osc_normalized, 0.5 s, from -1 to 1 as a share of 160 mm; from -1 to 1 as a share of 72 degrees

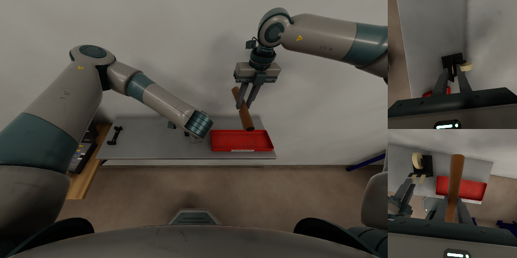R 538 -203 1149, 0 0 -100, 1 -100 0, 27. L 540 11 1003, 60 10 -79, 78 12 61, 26. Base. Head 0 52. Camera 133 -2 1508, 62 0 -79, 0 -100 0

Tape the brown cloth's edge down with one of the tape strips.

[0.000, 0.000, 0.000, 0.000, 0.000, 0.000, 1.00, 0.002, 0.000, 0.001, -0.006, -0.006, 0.000, 0.99, 0.000, 0.000, 0.000, 0.000, 0.000]
